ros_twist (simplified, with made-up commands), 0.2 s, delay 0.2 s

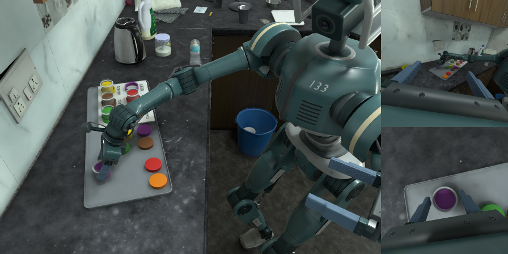R 679 -192 907, 45 -9 -89, -20 -98 0, 69. L 346 316 1240, 47 -88 -7, -88 -45 -16, 110. Base. Camera 682 512 1652, -30 -68 -67, -91 42 -1

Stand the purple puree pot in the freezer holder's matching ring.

right_twist: {linear: {x: 0.000, y: 0.000, z: 0.000}, angular: {x: 0.00, y: 0.00, z: 0.00}}
right_gripper: {position: 0.065}
left_twist: {linear: {x: 0.000, y: 0.000, z: 0.000}, angular: {x: 0.00, y: 0.00, z: 0.00}}
left_gripper: {position: 0.110}
cmd_vel: {linear: {x: 0.000, y: 0.000}, angular: {z: 0.00}}
